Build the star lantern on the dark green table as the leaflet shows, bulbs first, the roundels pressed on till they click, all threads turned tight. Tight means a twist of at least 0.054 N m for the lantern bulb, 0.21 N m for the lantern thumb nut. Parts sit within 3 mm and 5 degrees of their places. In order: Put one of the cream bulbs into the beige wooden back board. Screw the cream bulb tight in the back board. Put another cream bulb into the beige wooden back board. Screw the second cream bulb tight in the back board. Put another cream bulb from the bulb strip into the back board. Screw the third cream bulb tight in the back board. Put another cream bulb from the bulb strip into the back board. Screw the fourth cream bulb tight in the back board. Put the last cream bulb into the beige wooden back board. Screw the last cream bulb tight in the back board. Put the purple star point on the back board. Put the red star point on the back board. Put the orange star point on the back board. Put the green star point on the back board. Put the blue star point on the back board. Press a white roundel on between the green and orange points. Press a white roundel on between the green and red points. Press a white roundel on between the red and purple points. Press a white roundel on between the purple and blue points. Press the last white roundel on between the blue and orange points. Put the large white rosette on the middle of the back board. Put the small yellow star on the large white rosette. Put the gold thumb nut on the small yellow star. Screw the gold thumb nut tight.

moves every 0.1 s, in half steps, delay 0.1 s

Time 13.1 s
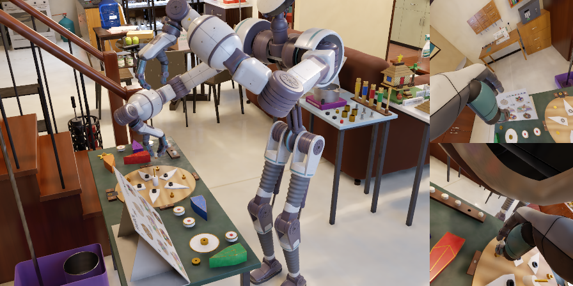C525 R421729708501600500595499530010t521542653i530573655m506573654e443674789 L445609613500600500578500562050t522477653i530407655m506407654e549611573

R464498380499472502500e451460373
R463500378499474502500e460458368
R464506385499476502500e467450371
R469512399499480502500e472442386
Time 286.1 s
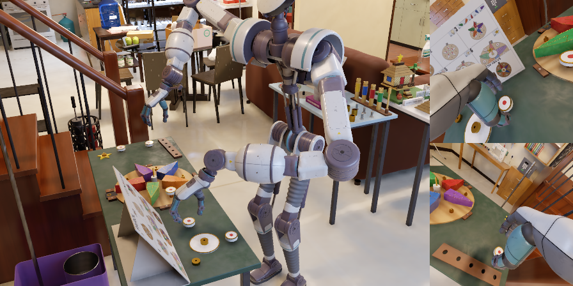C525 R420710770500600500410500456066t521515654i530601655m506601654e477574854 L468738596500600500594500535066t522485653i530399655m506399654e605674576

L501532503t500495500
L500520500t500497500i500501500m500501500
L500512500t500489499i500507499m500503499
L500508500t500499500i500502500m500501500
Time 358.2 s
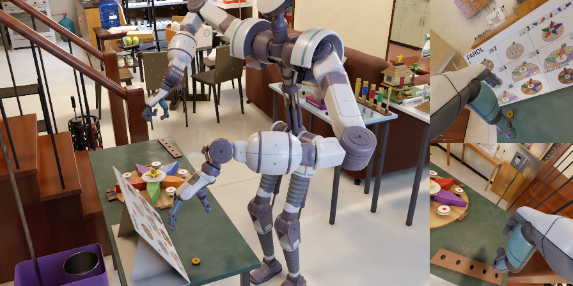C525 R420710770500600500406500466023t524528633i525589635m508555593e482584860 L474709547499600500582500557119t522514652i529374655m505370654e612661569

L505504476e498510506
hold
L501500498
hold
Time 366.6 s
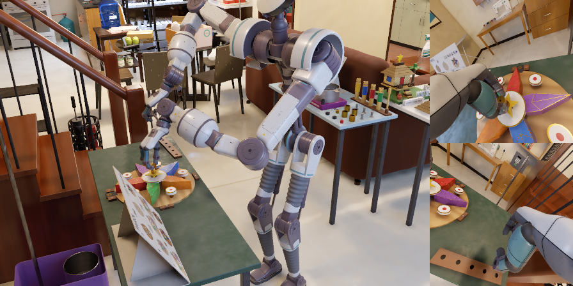C525 R420710770500600500406500466023t524528633i525589635m508555593e482584861 L425722673500600500558500581019t522461653i530423654m506421654e534694631

L497510501
L500510500
L503506499
L500502500
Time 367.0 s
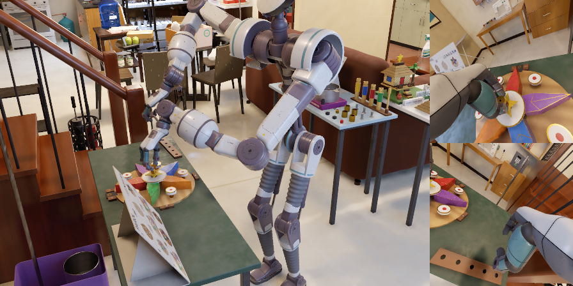C525 R420710770500600500406500466023t524528633i525589635m508555593e482584861 L425723673500600500558500581019t522461653i530423654m506421654e534694631

hold
L500500500
hold
Lt501483495i500510497
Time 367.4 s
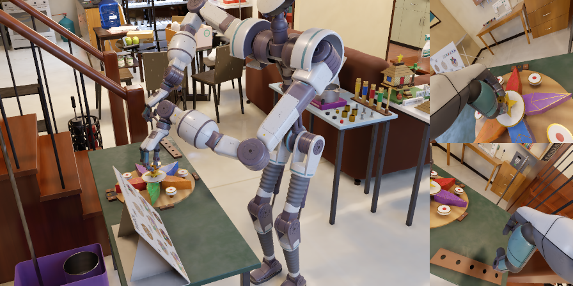C525 R420710770500600500406500466023t524528633i525589635m508555593e482584861 L425723673500600500558500581019t522461653i530423654m506421654e534694631

L500504500
L500506500t501485496i500509498m500506498
L500506500
L500504500
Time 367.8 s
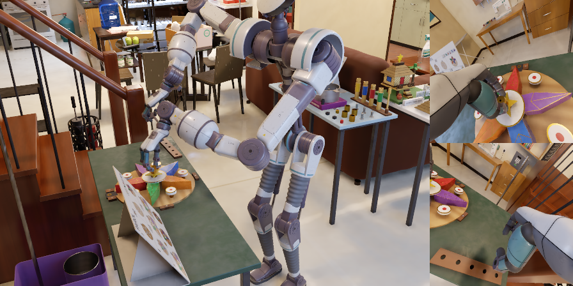C525 R420710770500600500406500466023t524528633i525589635m508555593e482584861 L425724673500600500558500581019t522461653i530423655m506421654e535695632

L500504500500510500500
L502504501500524500500
L502504501500546500500e525490448
L502506501502568501500
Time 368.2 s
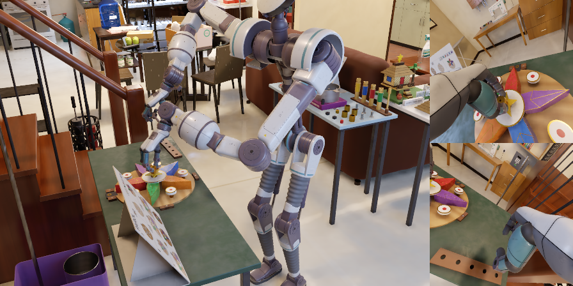C525 R420710770500600500406500466023t524528633i525589635m508555593e482584860 L425725673500600499568500574019t522461653i531423655m505421654e537694626

L503506499502592501500e545470408
L504504500503606499500
L505504498504606500500e534450408
L503504497504600500500t500486496m501505498
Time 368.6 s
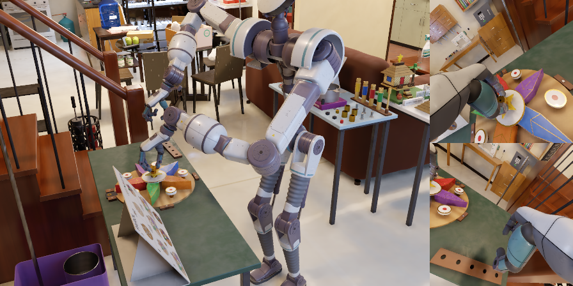C525 R420710770500600500406500466023t524528633i525589635m508555593e482584861 L426725673500600498599500514018t522461653i531423655m505421654e545685607

L503504497504592500500
L501502496504584500500
L501502496504578500500
L501502496504576500500
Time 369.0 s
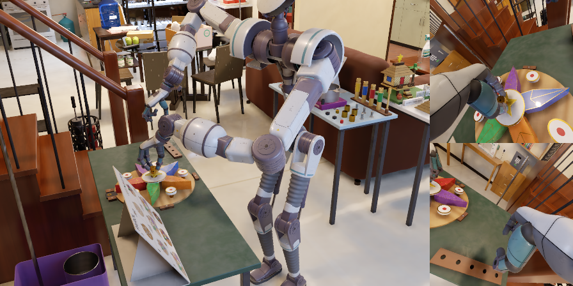C525 R420710770500600500406500466023t524528633i525589635m508555593e482584861 L426725673500600498587500451019t522461653i531423655m506421654e544674598

L500502496503576497500
L499502497503578497500
L499502497503580499500
L499502497501584498500
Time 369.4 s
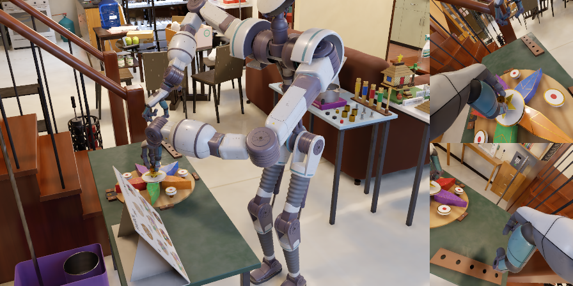C525 R420710770500600500406500466023t524528633i525589635m508555593e482584860 L426725672499600500547500412019t522461653i531423655m506421654e536669601

L497502497501590498500
L497502497501598498500
L496502499499606497500e405446583
L496502499498608499500e398422589
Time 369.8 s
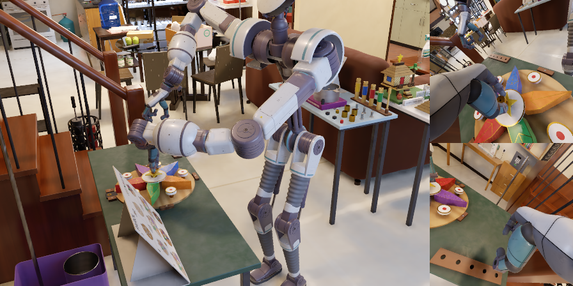C525 R420710770500600500406500466023t524528633i525589635m508555593e482584860 L426725671499600501480501402019t522461653i531423655m506421654e519662615

L496500499498610499500
L494500500496612499500e418442609
L497502503497612497500
L497500503496604499500
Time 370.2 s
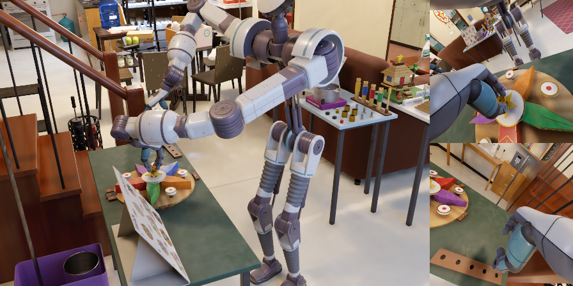C525 R420711770500600500406500466023t524528633i525589635m508555593e481584860 L425725671499600501415500448019t522461653i531423655m506421654e503650634

L497500503496590499500e467468560
L499500504496558499500
L499500502
hold
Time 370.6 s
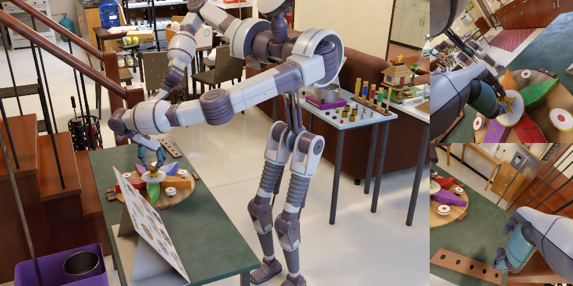C525 R420710770500600500406500466023t524528633i525589635m508555593e482584860 L425725671500600501400500498019t523461653i531423655m506421654e499646642

hold
L499502502t500492498i499505499m500503499
L497502501t500499500i500501500m500501500
Lt500501500i500499500m500499500
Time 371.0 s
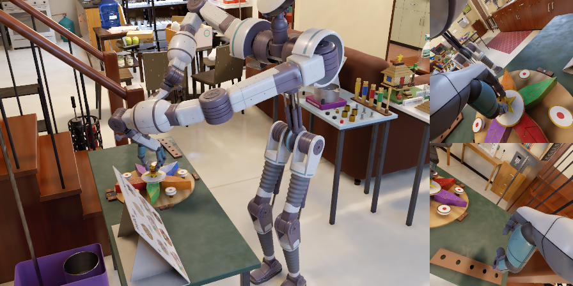C525 R420710770500600500406500466023t524528633i525589635m508555593e482584861 L425725671500600500400500499019t523461653i530423655m506421654e498645643

L499502502500498500500
Lt500501500m500499500
L500502500500494500500t500501500i500499500m500499500
L500502500500484500500t500504500i500496500m500496500
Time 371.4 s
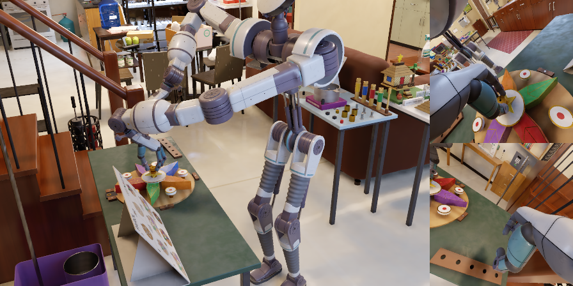C525 R420710770500600500406500466023t524528633i525589635m508555593e482584861 L425725671500600500400500497023t523463654i531421655m505419655e498646643

L500502500500468500500t499507500i499492499m500493500
L501500498500444500500t499505500m500494500
L501500496500422500500i499497500m500498500e528522446
L504502495502404501500m500502500e540516415
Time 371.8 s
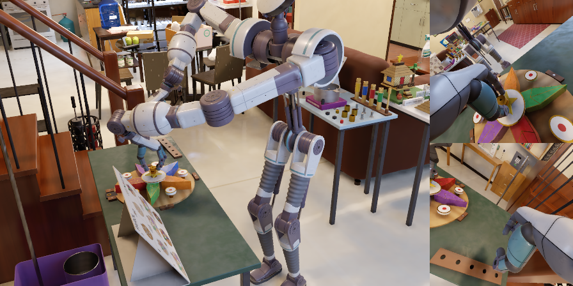C525 R420710770500600500406500466023t524528633i525589635m508555593e482584861 L425725671500600499406500466035t522469654i530414654m505413655e501649637

L506502496502394501500i500502500e558516392
L506498496502390501500
L506500500504390501500
L506500502504394501500
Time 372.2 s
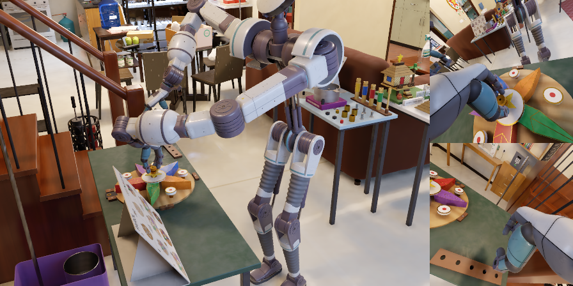C525 R420710770500600500406500466023t524528633i525589635m508555593e482584861 L425726671501600498457498410034t522469654i530415655m505415655e515655615

L504498501503398503500
L504498501503408503500
L504498501503418503500e569510435
L503500503503424503500
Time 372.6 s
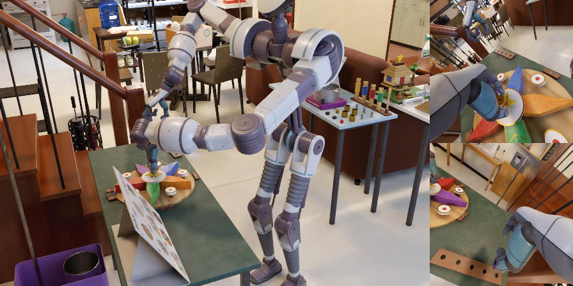C525 R420710770500600500406500466023t524528633i525589635m508555593e482584861 L426725671501600498527498404033t522469654i530415655m505415655e531659599

L503500503503430503500e542486454
L503500503501434503500e530476462
L501498503501436503500
L502502505501438503500
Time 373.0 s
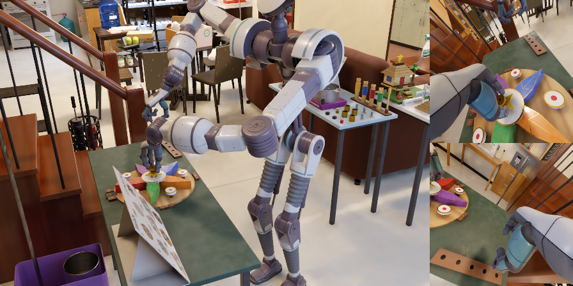C525 R420710770500600500406500466023t524528633i525589635m508555593e482584861 L426725672501600499571499430033t522469654i530415655m505415655e538656591

L501502503499436502500
L501500503499434502500
L500500504499432502500
L498500506497420501500e496550533
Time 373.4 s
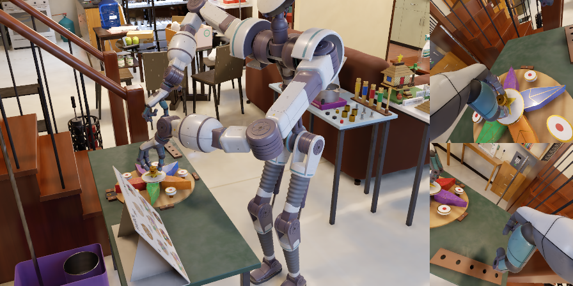C525 R420710770500600500406500466023t524528633i525589635m508555593e482584861 L426725672501600501596499471033t522469654i530415655m505415655e541663593

L496500505496410500500
L495500502496400500500
L496500505496394500500e455552586
L496500505496402500500
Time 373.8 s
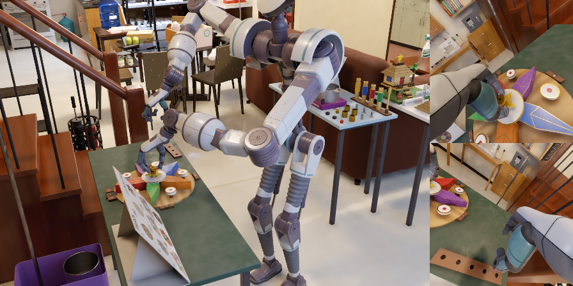C525 R420710770500600500406500466023t524528633i525589635m508555593e482584861 L426725673501600502592498538033t522469654i530415655m505415655e535675606

L497498503494418500500e453528580
L499502502494444500500
L498498499494470500500
L500500500496486499500
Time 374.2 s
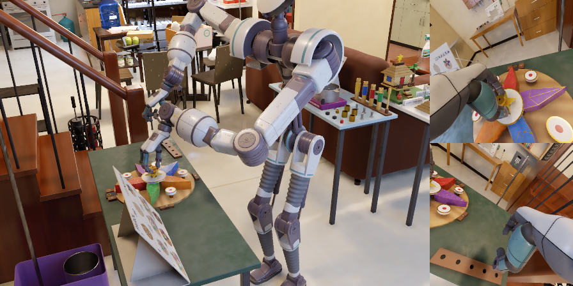C525 R419710770500600500406500466023t524528633i525589635m508555593e482584861 L425725673499600501561499579033t522469654i530415655m505415655e529679618

hold
hold
hold
Lt500498500i500501500m500501500
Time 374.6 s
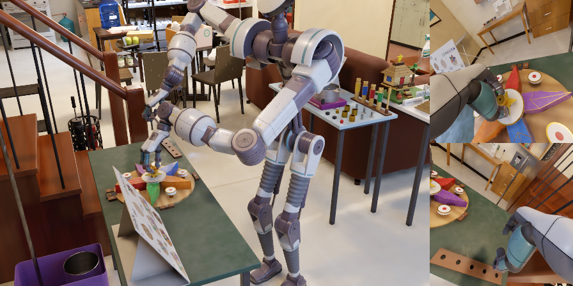C525 R420710770500600500406500466023t524528633i525589635m508555593e482584861 L425725673500600500558500582033t522469654i530415655m505415655e528680619

L500500500500502500500t500495500i500504500m500505500
Lt500494500i500505500
L500500500500502500500t500495500i500505500m500505500
L500500500500504500500t500495500i500499500m500501500
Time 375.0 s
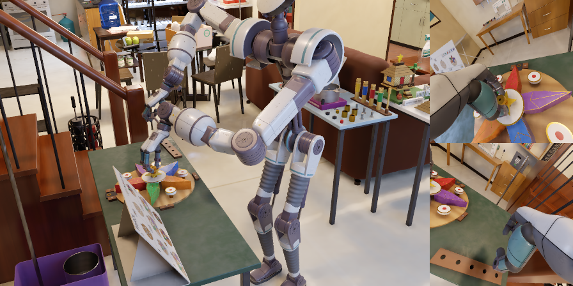C525 R420710770500600500406500466023t524528633i525589635m508555593e482584861 L425725673500600500558500581025t522464654i530418655m505419655e528679619

L502500501500508500500t499495500i500499500
L502500501500516500500t499498500
L502500501500530500500t500496499i500507499m501504499
L501502498500552500500t500493497i500509498m501506498e523476447
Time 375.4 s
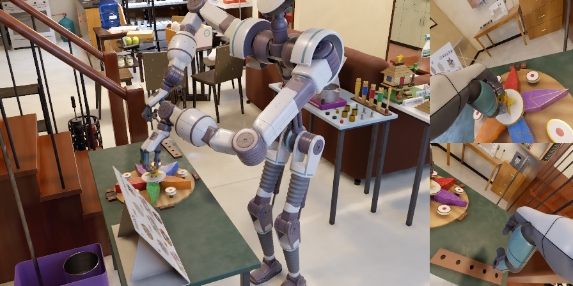C525 R420710770500600500406500466023t524528633i525589635m508555593e482584861 L425725673500600500566500575022t522461654i530417655m505419655e530678615

L503500499502572501500
L503500497502590501500t501491497e544458416
L505500498503604499500t501489497i499506498
L505500498504602500500t501488497i499507498m500504499e535442428
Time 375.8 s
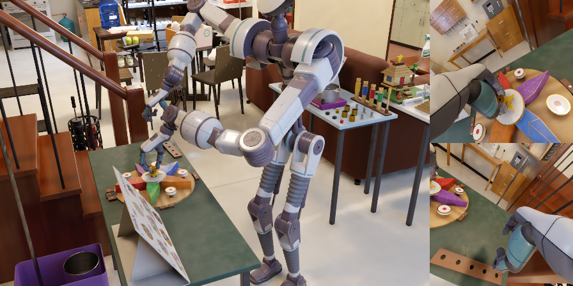C525 R420710770500600500406500466023t524528633i525589635m508555593e482584860 L426726673500600498596500527020t522461653i530421654m506421654e537669600

L503500497504592500500t500487497i499509498m500505499
L503500497504582500500m500506498
L503500497504572500500e493432469
L501500496505564498500
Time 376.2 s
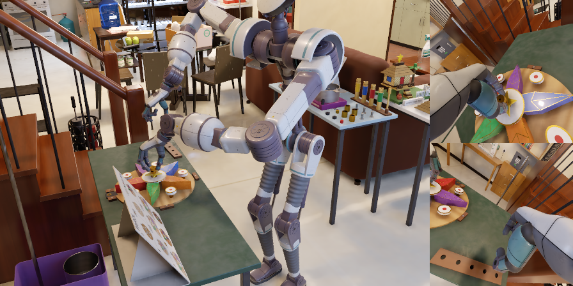C525 R420710770500600500406500466023t524528633i525589635m508555593e482584861 L426726672500600498593500462019t522460653i530420655m505421655e539656591

L500500496503562497500
L500500496503562499500
L500500496503562499500
L498500495503562499500
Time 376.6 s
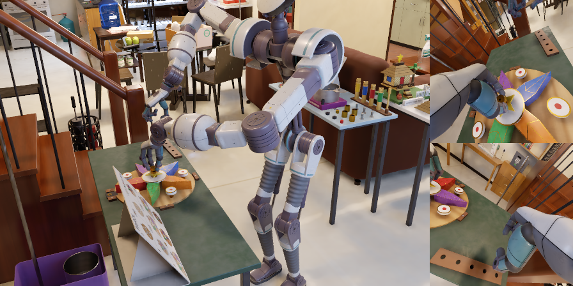C525 R420710770500600500406500466023t524528633i525589635m508555593e482584861 L426726672499600499566500425019t522460653i530420655m505421654e535652591

L497500497503566499500
L497500497501576498500e459532555
L497500497499586497500
L497500497499594497500
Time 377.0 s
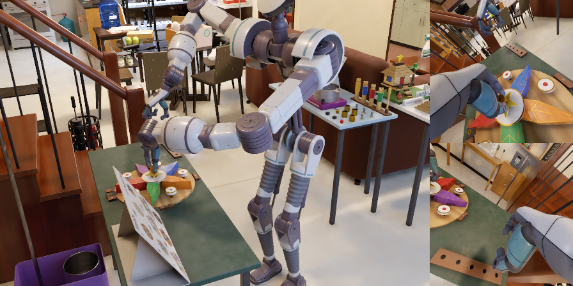C525 R420710770500600500406500466023t524528633i525589635m508555593e482584860 L426726671499600500519500402019t522460653i530420655m505421654e527657602

L494500498499602497500
L496500499499608497500
L496500500499610497500e409458616
L496500500496612499500
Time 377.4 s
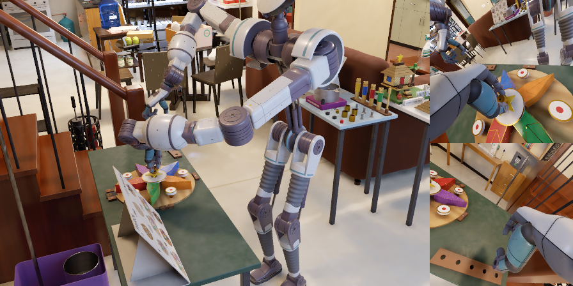C525 R420710770500600500406500466023t524528633i525589635m508555593e482584860 L425726671499600502446501416019t522460653i530420655m505421654e510652622

L495498502496612499500
L495498502494604498500
L496498500494592498500
L497498501496564499500
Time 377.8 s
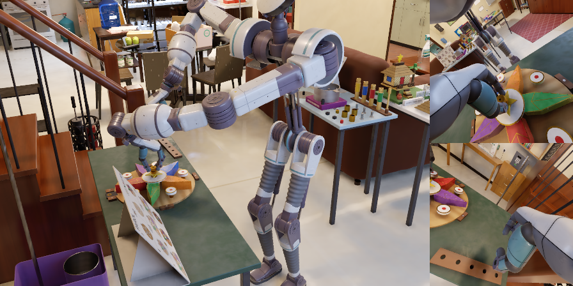C525 R420710770500600500406500466023t524528633i525589635m508555593e482584860 L425726671500600502402500479019t523460653i530420655m505421654e499646641

L497498501496528500500
hold
L501498498498500499500t499493498i500506498m501504499
Lt499491497i500507498
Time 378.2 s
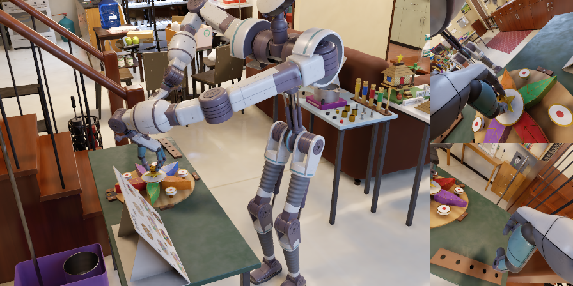C525 R420710770500600500406500466023t524528633i525589635m508555593e482584860 L424726671500600500400500499019t522460653i530420655m505421654e498645643

Lt499489496i500508497m501505498
Lt500488496
Lt500494499i500504499m500502499
L499498502t500500501i500500501m500500501
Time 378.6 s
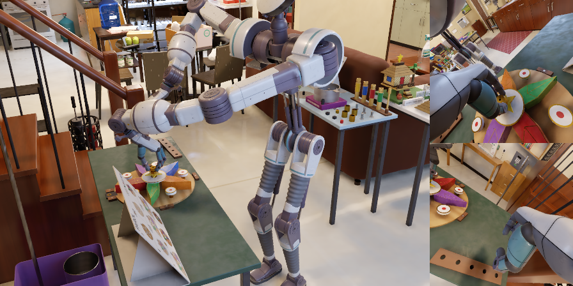C525 R420710770500600500406500466023t524528633i525589635m508555593e482584860 L424726671500600500400500499019t521461653i530421654m505421655e498645643

Lt500501500i500499500m500499500
Lt500501500i500499500m500499500
L500500500500498500500t500501499m500499499
L500500500500496500500t500502500i500498500m500498500
